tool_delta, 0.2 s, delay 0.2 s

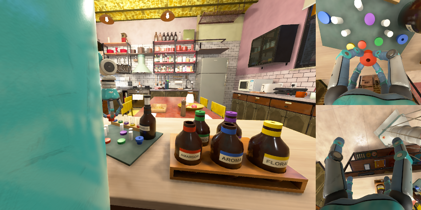R 350 -9 -229, 0 100 0, -51 0 86, 126, tips 0 -73 123, 72 0 123, 0 72 123, -72 0 123. L -222 147 482, -1 100 1, 86 0 51, 31, tips 0 22 122, 22 0 121, 0 -23 122, -23 0 122. Base. Head 59 12. Camera 295, 0 20 98, 100 0 0

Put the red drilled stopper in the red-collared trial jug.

R500500500t500500500i500500500m500500500r500500500 L412552477500499500485t500478488i470500482m500532480r531500481 B500500500
